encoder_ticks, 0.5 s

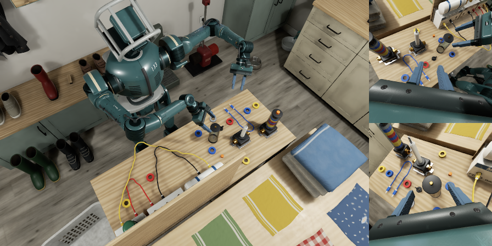R joints 95 -7 -103 96 -128 62 78, 423 200 173, 51 41 -76, 63 -78 0, 84. L joints 113 107 -99 115 -66 73 -39, 366 415 265, 44 -47 -77, -72 -69 1, 35. Torso joints 486. Base. Camera 862 -261 1264, -42 27 -87, 57 82 -1
3130,1974,872,3141,593,2748,2940,84,3332,3269,923,3353,1298,2878,1608,35,486,0,0,2048

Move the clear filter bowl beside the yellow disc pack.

3075,1941,824,3048,555,2689,2927,84,3336,3270,921,3353,1298,2880,1609,35,485,0,0,2048
